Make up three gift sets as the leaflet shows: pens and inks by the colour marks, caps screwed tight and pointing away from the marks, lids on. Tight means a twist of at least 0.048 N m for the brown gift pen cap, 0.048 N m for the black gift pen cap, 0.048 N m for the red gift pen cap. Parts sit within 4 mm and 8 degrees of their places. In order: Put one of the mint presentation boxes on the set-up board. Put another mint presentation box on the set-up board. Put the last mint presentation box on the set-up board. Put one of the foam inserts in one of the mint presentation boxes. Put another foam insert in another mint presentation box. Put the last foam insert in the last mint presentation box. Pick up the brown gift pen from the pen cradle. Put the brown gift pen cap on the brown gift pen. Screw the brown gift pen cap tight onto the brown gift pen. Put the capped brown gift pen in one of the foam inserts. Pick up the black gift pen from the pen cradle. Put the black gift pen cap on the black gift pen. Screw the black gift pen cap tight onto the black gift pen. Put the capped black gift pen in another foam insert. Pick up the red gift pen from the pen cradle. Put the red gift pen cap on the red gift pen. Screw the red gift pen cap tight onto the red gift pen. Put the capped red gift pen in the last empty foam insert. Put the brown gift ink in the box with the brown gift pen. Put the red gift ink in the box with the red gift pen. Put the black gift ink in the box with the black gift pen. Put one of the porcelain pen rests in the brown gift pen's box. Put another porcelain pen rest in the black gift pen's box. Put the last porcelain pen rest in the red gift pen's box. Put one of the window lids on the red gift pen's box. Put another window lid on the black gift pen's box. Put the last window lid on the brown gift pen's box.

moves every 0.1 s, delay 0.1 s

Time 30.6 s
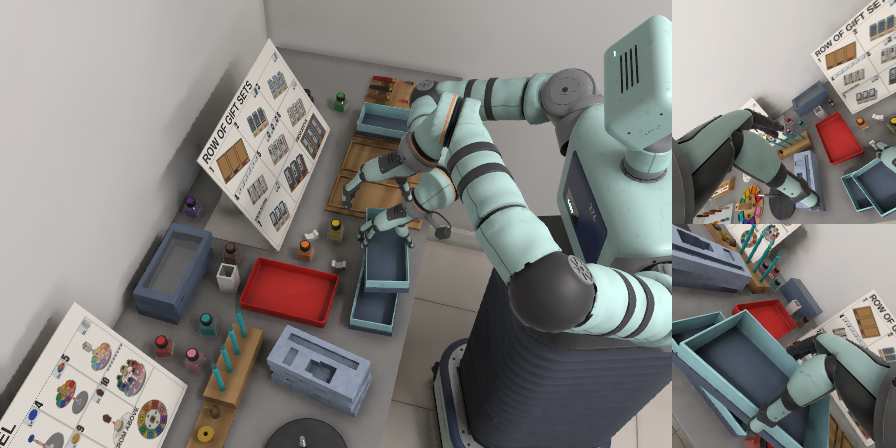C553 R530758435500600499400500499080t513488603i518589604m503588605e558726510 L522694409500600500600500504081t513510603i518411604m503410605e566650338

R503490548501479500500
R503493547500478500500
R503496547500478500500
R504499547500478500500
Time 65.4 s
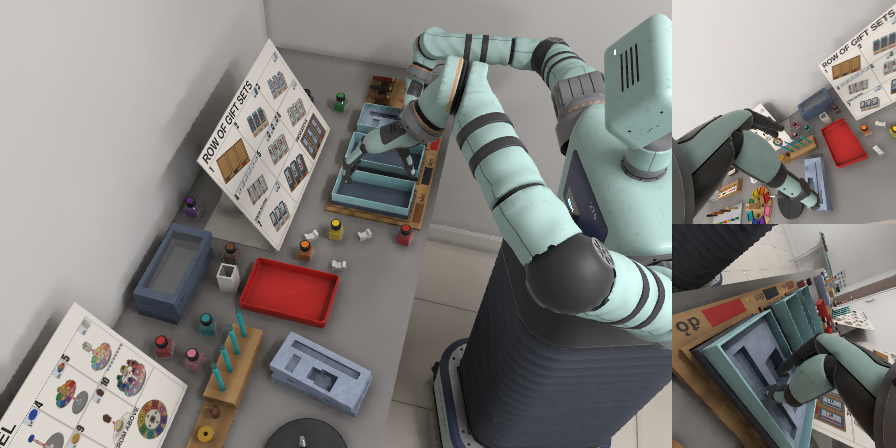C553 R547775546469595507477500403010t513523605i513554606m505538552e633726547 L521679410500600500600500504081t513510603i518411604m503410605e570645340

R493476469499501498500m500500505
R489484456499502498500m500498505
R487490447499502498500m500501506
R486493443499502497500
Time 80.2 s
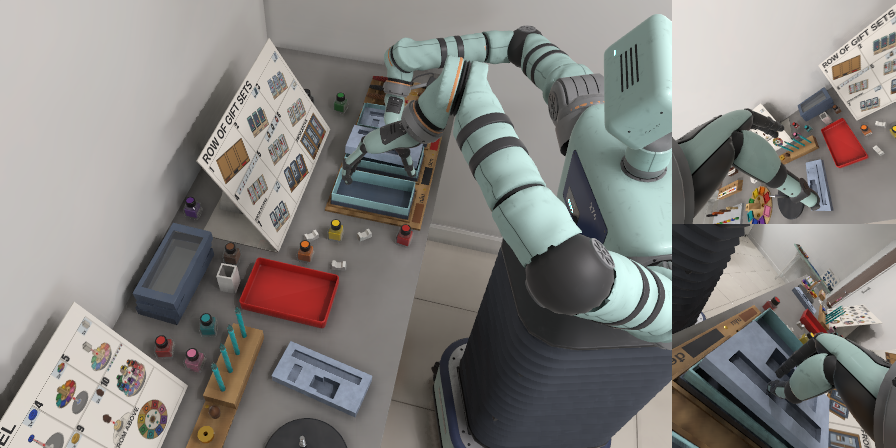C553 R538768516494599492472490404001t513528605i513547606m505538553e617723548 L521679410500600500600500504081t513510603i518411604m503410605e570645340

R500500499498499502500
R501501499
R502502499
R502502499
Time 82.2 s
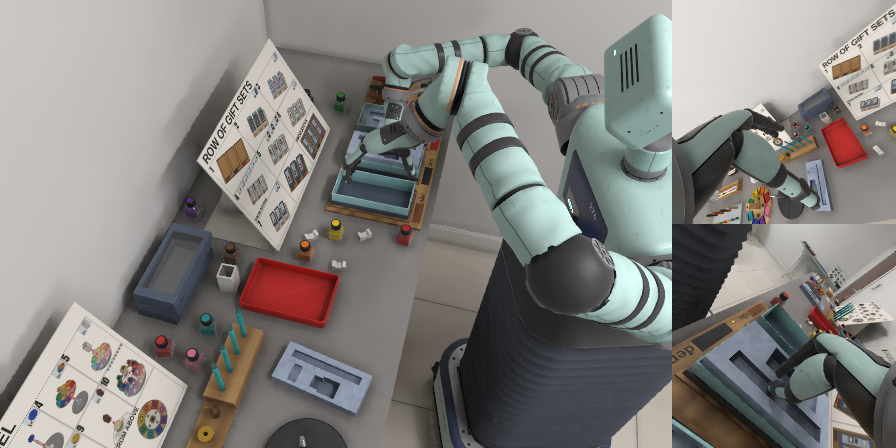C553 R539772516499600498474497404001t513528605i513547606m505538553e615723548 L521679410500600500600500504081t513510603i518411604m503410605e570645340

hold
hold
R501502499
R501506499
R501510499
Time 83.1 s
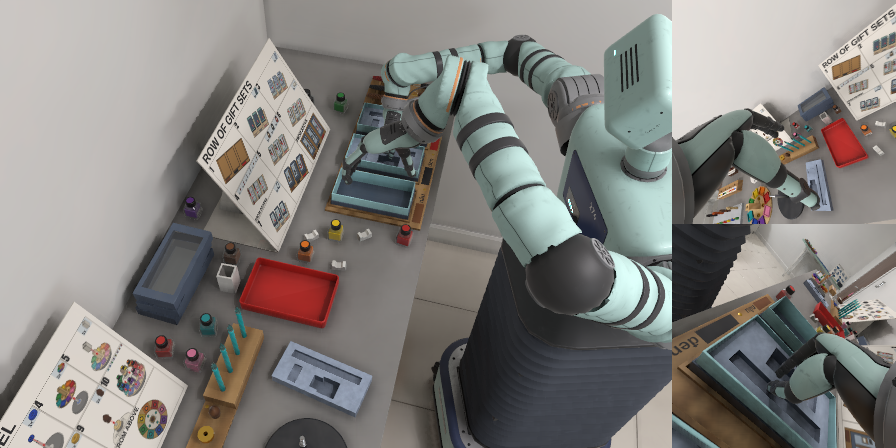C553 R539779516499600498474497404001t513528605i513547606m505538553e614727546 L521679410500600500600500504081t513510603i518411604m503410605e570645340

Rt500499500i500501500
Rt500498500
Rt500498500i499501499
R501499499t500498500i499502500
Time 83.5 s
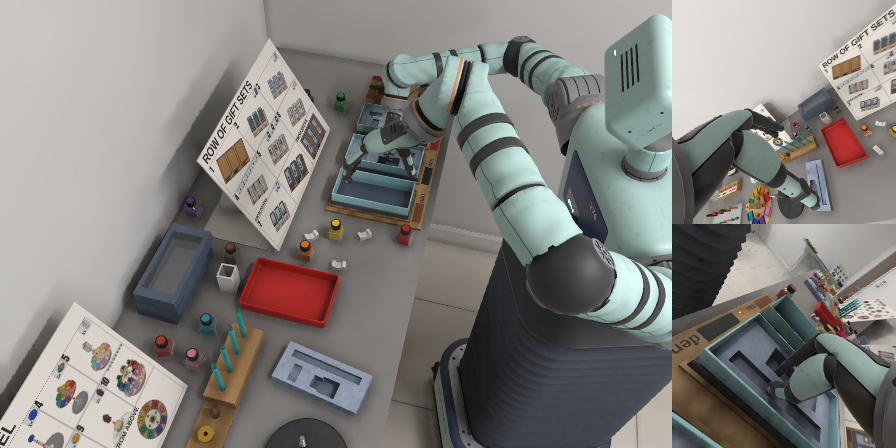C553 R539779516499600498474498404004t513527605i514549606m505538553e614727546 L521679410500600500600500504081t513510603i518411604m503410605e570645340

Rt500495500i499506499m500500501
Rt500495500m500500503
Rt500495500m500499503
Rt499496500i500501500m500499506
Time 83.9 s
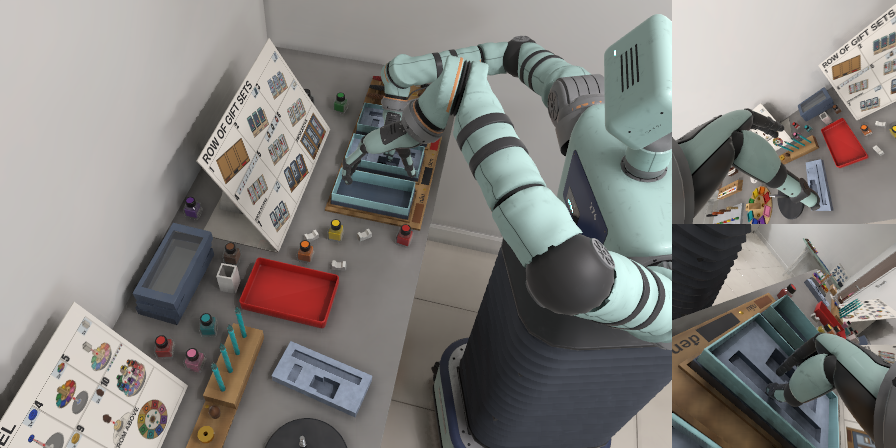C553 R539779516499600498474498404009t513524604i513554605m505537555e614727546 L521679410500600500600500504081t513510603i518411604m503410605e570645340

Rm500500504
Rm500500504
hold
Rm500500502
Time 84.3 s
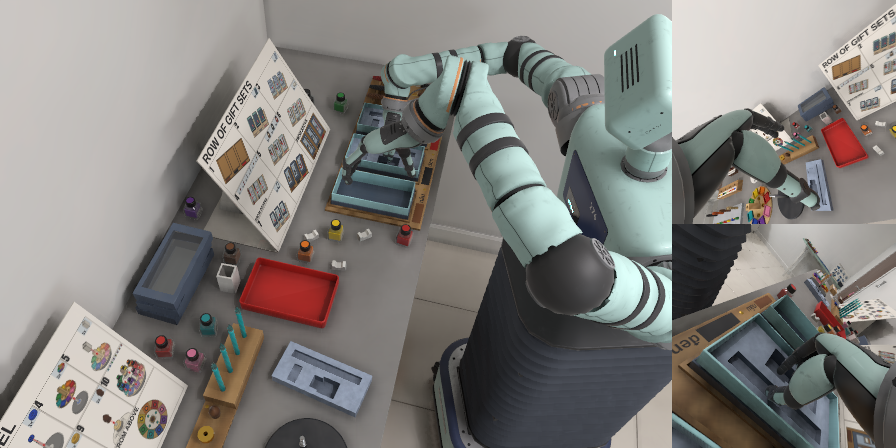C553 R539779516499600498474498404011t513522604i513554605m506537560e614727546 L521679410500600500600500504081t513510603i518411604m503410605e570645340

Rt500499500m500500502
hold
R501496499
R501492499
R501483498t500501500
R500475494t500503500
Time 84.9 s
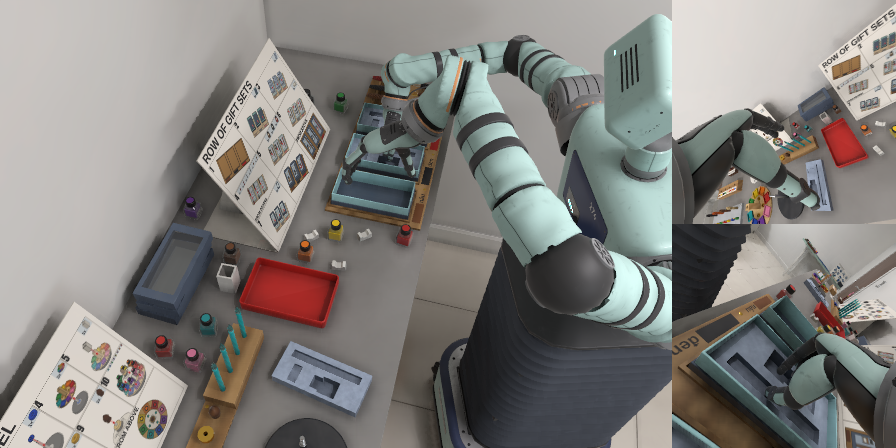C553 R539777516499600498474498404011t513521604i513554605m506537562e614725547 L521679410500600500600500504081t513510603i518411604m503410605e570645340

R497474483
R494478471500501500500
R491485458500502500500
R488491448500502500500
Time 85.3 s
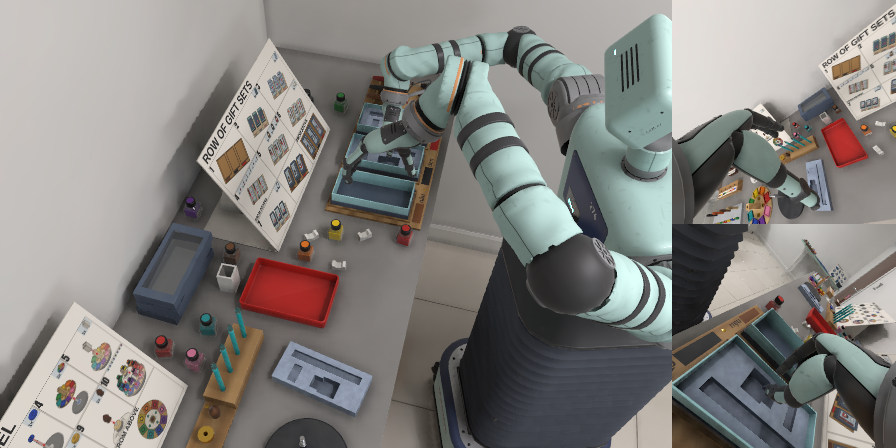C553 R536768507499600499473498404008t513524604i513554605m506537562e610721547 L522679410500600500600500504081t513510603i518411604m503410605e570645340

R487495443
R487497443499502500500
R487498443
R487498442500502501500e464520477
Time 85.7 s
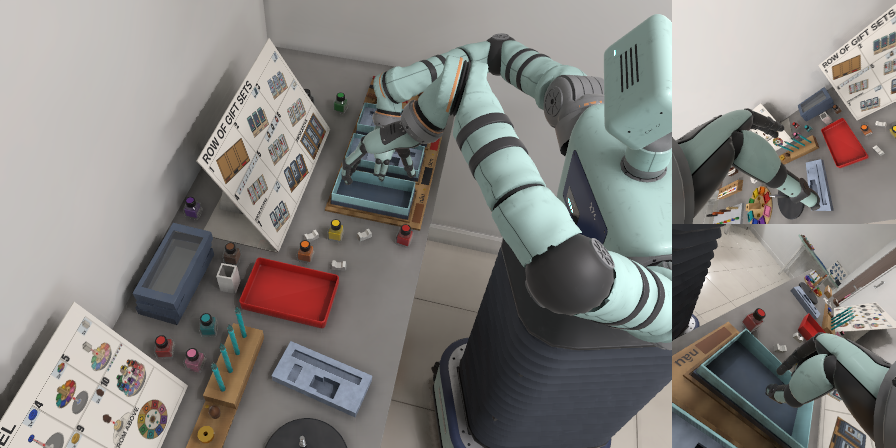C553 R531767486500600499470499405008t513524604i513554605m506537562e599725544 L521679410500600500600500504081t513510603i518411604m503410605e570645340

R487499442500502501500e464521473
R488500442499502500500e464519469
R488500443500502500500e464516466
R487501443500502501500
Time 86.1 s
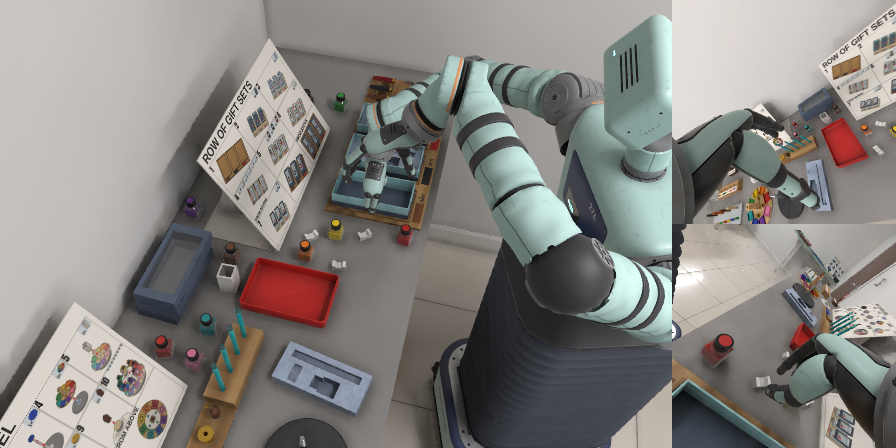C553 R524767461500600499468499405008t513524604i513554605m506537562e583733532 L521679410500600500600500504081t513510603i518411604m503410605e570645340

R487501442
R488501442500502501500
R488502442500502501500
R487503442499502501500
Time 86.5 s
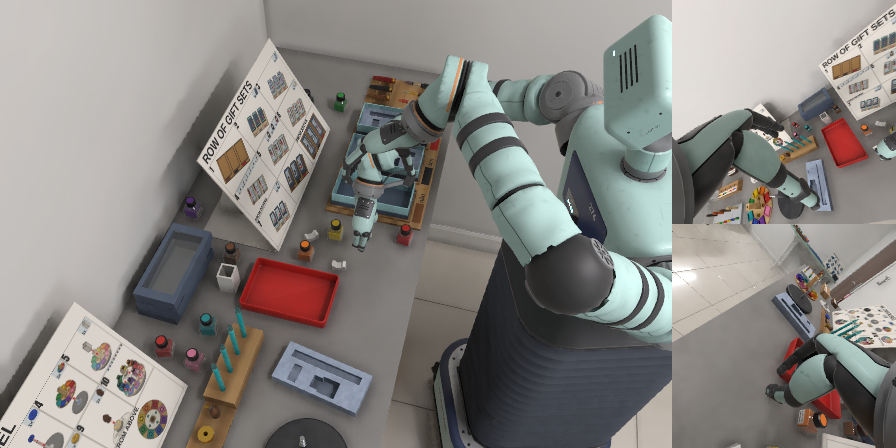C553 R518768437500600500465500406008t513524604i513554605m506537562e568737516 L521679410500600500600500504081t513510603i518411604m503410605e570645340

R487504443500502501500e479507448
R488504443500502500500e483505446
R488505442500502501500
R488505443500502501500
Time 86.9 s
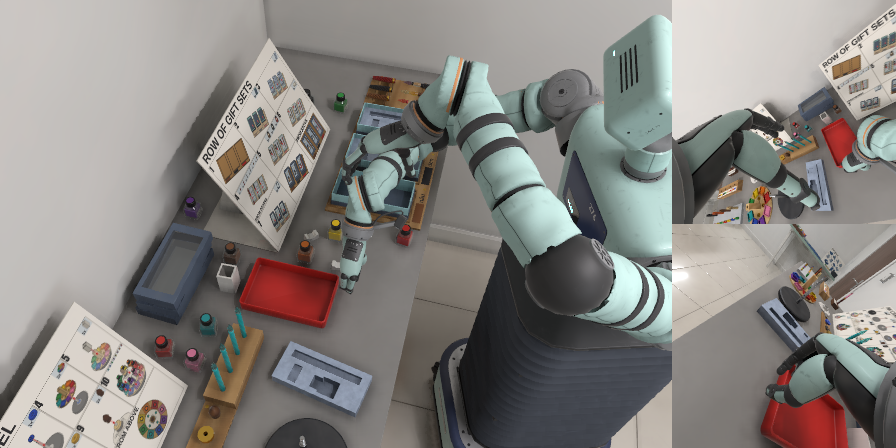C553 R512770412501600500462500407008t513524604i513554605m506537562e558739494 L521679409500600500600500504081t513510603i518411604m503410605e570644340

R488506443500502501500
R488507444
R489508447500502501500
R490508451
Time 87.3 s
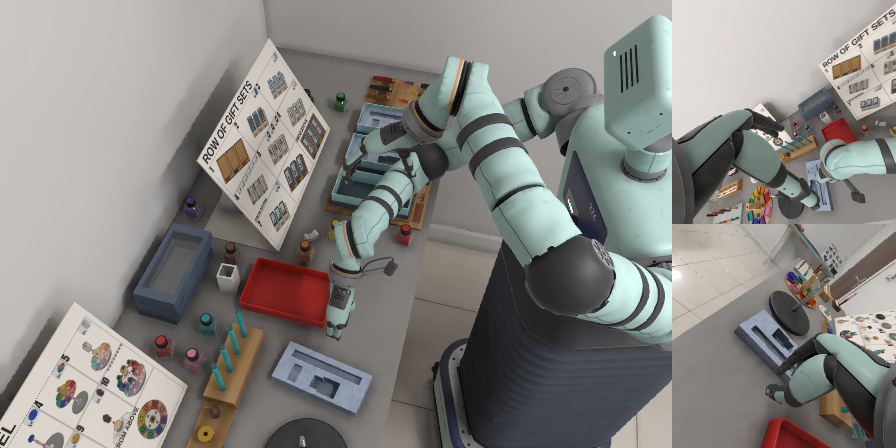C553 R505774384501600501460501408008t513524604i513554605m506537562e553734463 L521679409500600500600500504081t513510603i518411604m503410605e570644340

R493506463
R496504477499501502500
R499502489
hold
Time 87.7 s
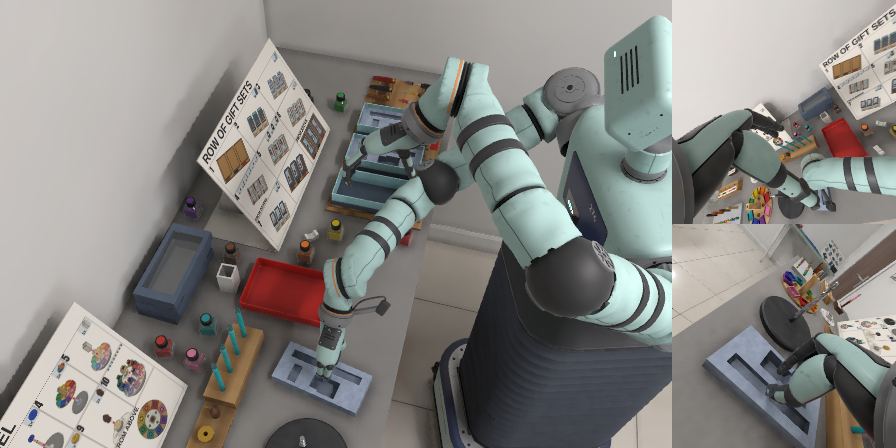C553 R501777371501600500459501409008t513524604i513554605m506537562e555730449 L521679409500600500600500504081t513510603i518411604m503410605e570644340

hold
hold
hold
hold
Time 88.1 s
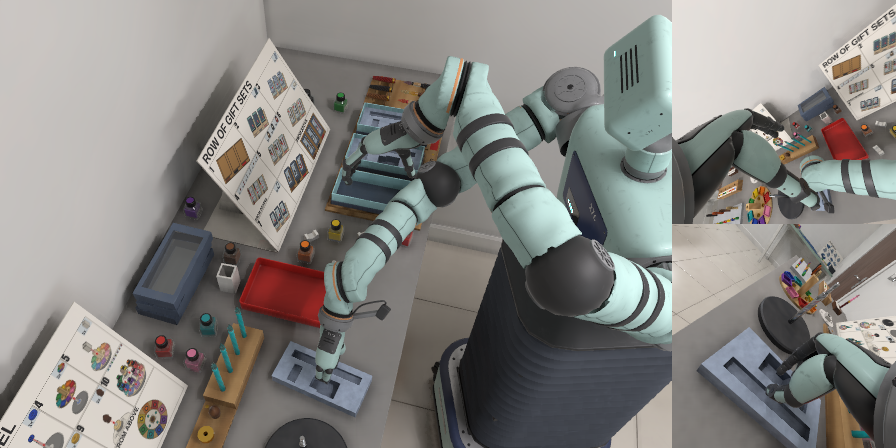C553 R501777370500600500458500409008t513524604i513554605m506537562e555729448 L521679409500600500600500504081t513510603i518411604m503410605e570644340

R502498502
R502498503
hold
hold
hold
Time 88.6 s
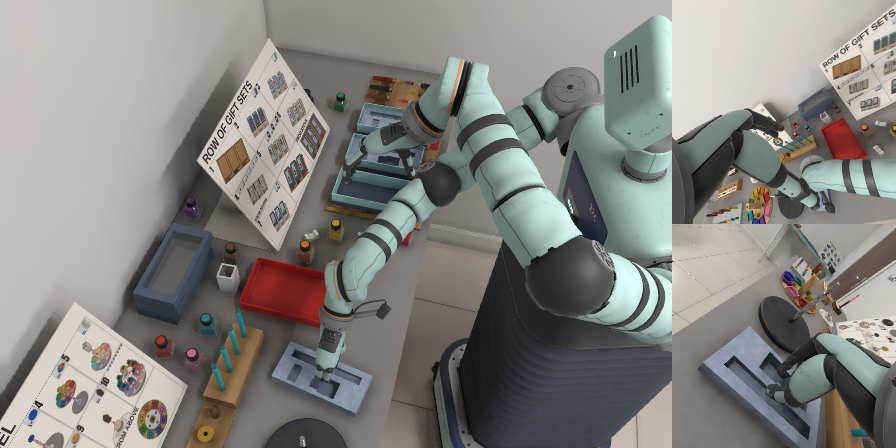C553 R501777370500600500458500409008t513524604i513554605m506537562e555730449 L521679409500600500600500504081t513510603i518411604m503410605e570644340

R501501501
R501505501
R502508501
R502508501
R502505501e499498499
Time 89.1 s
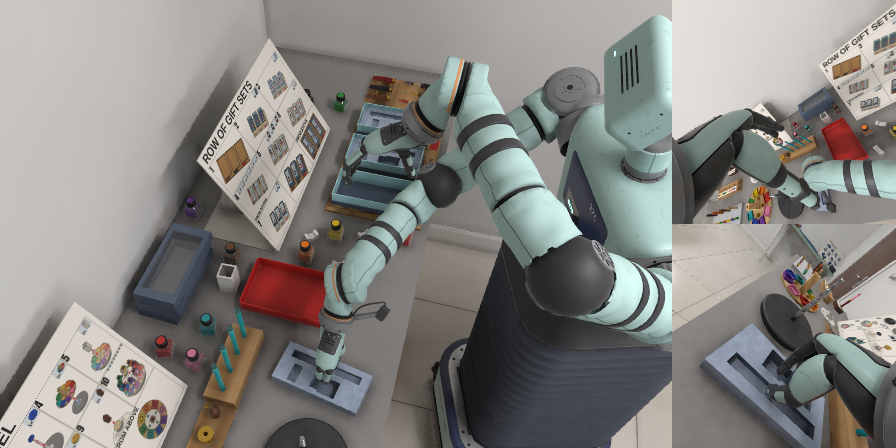C553 R501780370500600500458500409008t513524604i513554605m506537562e556731448 L521679409500600500600500504081t513510603i518411604m503410605e570644340

R501503501e498496500
Re499497499
hold
hold
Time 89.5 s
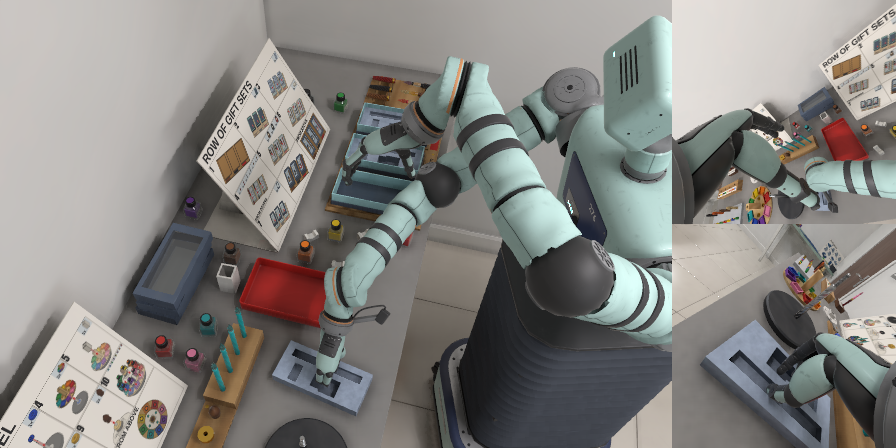C553 R501782370500600500458500409008t513525604i513554605m506537562e555730448 L521679409500600500600500504081t513510603i518411604m503410605e570645340

Rt500501500i500498500
Rt500504500i500496500
Ri500495500
Rt500504500i501495500
Rt500504500i501495500
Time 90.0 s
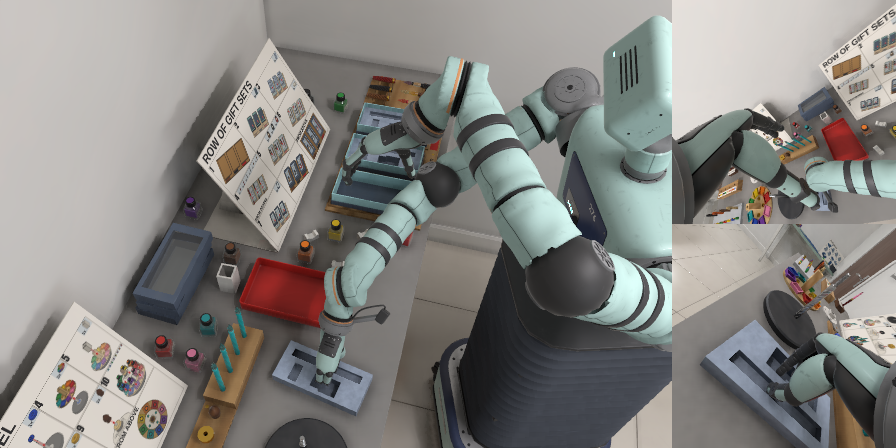C553 R501782370500600500458500409004t513527604i513551605m506537562e555730448 L521679409500600500600500504081t513510603i518411604m503410605e570645340

Rt500502499i500497499
Rt500508497i501491496m500500499
Rt501514495i502486494m500500497
Rt502516494i503485494
Rm500500497
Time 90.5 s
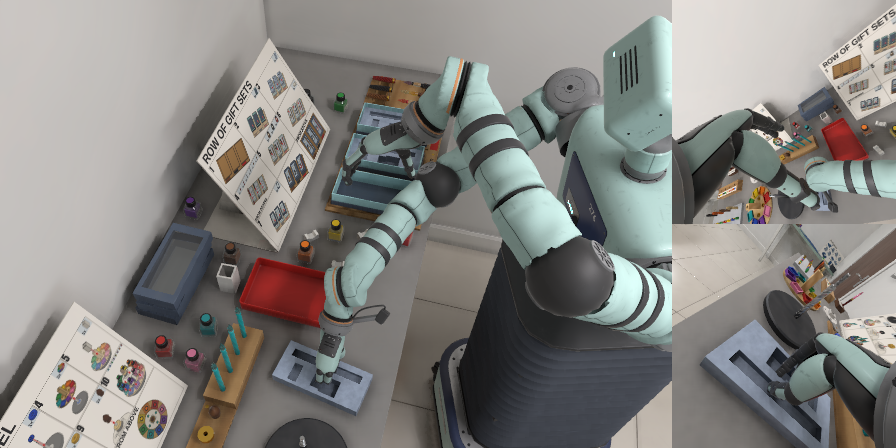C553 R501782370500600500458500409001t513528604i513548605m506537561e555730448 L521679409500600500600500504081t513510603i518411604m503410605e570645340

Rm500500497
hold
Rm500500497
hold
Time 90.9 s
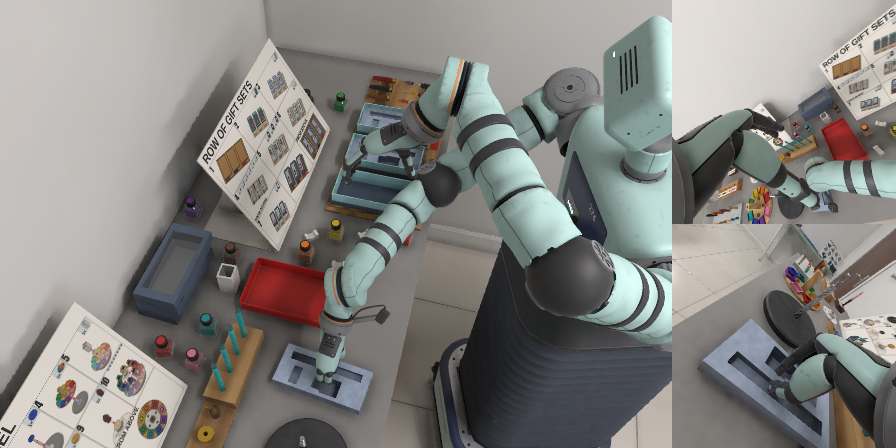C553 R501782370500600500458500409001t513529604i515548605m506537557e555730448 L521679409500600500600500504081t513510603i518411604m503410605e570645340

R502495502
R503490505m500500498
R504482513
R507475522
